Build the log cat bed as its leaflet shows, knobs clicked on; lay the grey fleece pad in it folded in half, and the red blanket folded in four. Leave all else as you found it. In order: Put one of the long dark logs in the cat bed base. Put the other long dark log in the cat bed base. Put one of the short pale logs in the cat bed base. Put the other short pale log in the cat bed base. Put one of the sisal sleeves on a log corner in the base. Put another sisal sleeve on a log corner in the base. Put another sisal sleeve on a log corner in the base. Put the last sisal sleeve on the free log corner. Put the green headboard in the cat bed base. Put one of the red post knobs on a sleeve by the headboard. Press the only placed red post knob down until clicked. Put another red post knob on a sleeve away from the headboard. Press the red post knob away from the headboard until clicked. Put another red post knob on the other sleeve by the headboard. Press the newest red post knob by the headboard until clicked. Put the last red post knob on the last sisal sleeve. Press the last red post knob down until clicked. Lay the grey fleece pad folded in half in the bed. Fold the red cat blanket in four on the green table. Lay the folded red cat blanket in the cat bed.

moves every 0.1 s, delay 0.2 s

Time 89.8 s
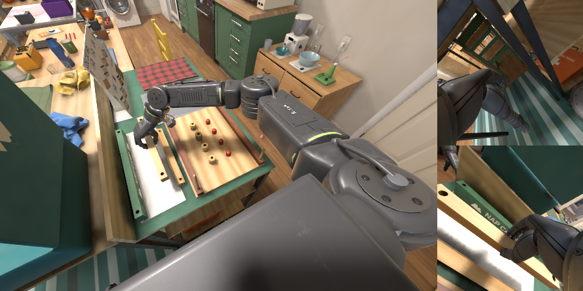C555 R435615338497600498412496453020t513522604i520555605m505555605r492535548l482534544e527564336 L417674218500600500545500411080t513510603i518411604m503410605r489410602l476412586e413573152

R509456515500506500500
R511469519500512500500
R512482520500517500500e518483504
R513490523500520501500e519485504
R514495525500521501500e520487503
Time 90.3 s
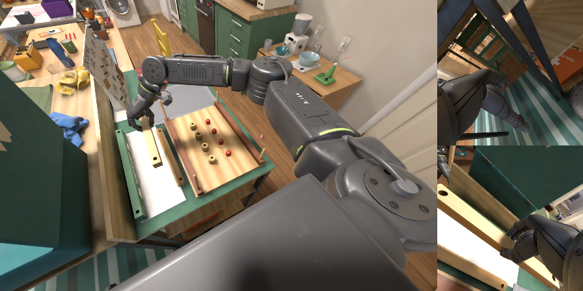C555 R437596343497600498408496461020t513522604i520555605m505555605r492535548l482534544e531554338 L417674218500600500545500411080t513510603i518411604m503410605r489410602l476412586e413573153

R515498528500521500500e519490502
R516500529500521500500e516491502
R516501529500521500500e517491501
R516500529500521500500e514489502
R516500529500521500500
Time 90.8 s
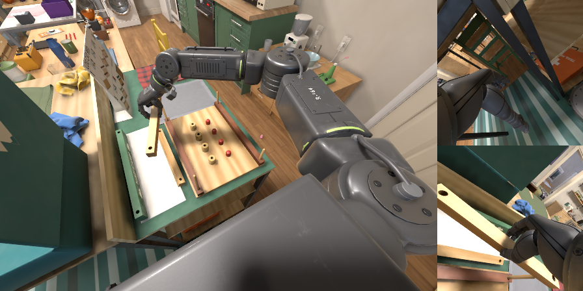C555 R443595355496600499400496491020t513522604i520555605m505555605r492535548l482534544e539550339 L417675218500600500545500411080t513510603i518411604m503410605r489410602l476412586e413574152

R516500530500521500500
R516500530500521500500
R516500529501521500500
R516500529501521500500
R515500529501521500500
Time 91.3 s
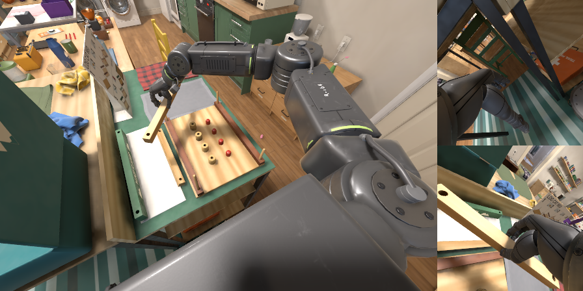C555 R450595367496600500403496523020t513522604i520555605m505555605r492535548l482534544e544547340 L417674218500600500545500411080t513510603i518411604m503410605r489410602l476412586e413573152

R515500529500521500500
R515500529500521500500e501492500
R516500530500521500500t505535483r500501499l500501499e500492500
R516500530501521500500e499492500
R516500529501521500500e498494500
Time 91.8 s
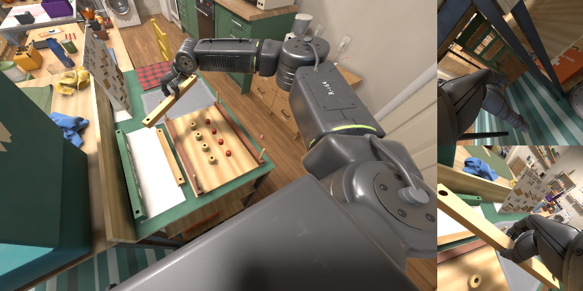C555 R456595380496600501414496551020t513523604i520555605m505555605r492535548l482534544e546545339 L417674218500600500545500411080t513510603i518411604m503410605r489410602l476412586e413573152

R516500529501520500500e497495500
R515500528500520500500e494494500
R514500527500519500500e493496500
R513500525500518500500
R512500522501517500500
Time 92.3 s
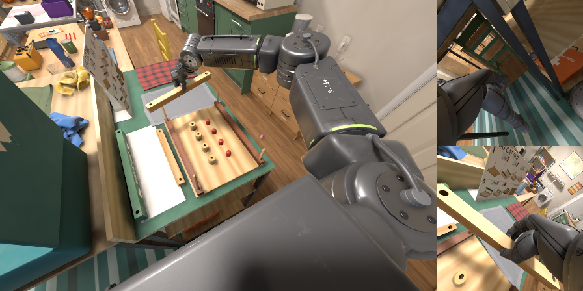C555 R463595393497600502434496575020t513523604i520555606m505555605r492536547l481535543e546543339 L417674218500600500545500411080t513510603i518411604m503410605r489410602l476412586e413573152

R511500519501515500500
R509501516501512500500
R507502512501510500500
R505505509500507500500
R504510505
